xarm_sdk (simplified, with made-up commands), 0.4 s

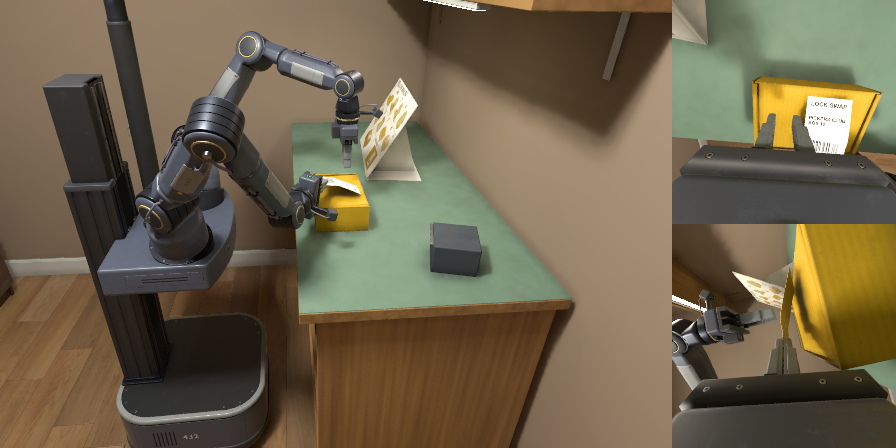R 440 -56 120, 47 88 -7, -14 0 -99, 0. L 520 49 140, 0 0 -100, -2 -100 0, 23. Base. Camera 330 -1160 626, 12 86 -50, 99 -12 2
right.set_servo_cartesian([439.8, -56.4, 119.8, -94.0, 7.2, -28.8])
right.set_gripper_position(0)
left.set_servo_cartesian([520.4, 49.2, 139.9, -179.9, 0.0, -0.9])
left.set_gripper_position(178)
base.move(0.0, 0.0, 0.0)

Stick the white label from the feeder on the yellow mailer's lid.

right.set_servo_cartesian([435.1, -57.0, 96.4, -94.1, 7.2, -28.7])
right.set_gripper_position(3)
left.set_servo_cartesian([529.0, -21.4, 123.1, -179.9, -0.1, -0.9])
base.move(-0.1, 0.1, 0.0)
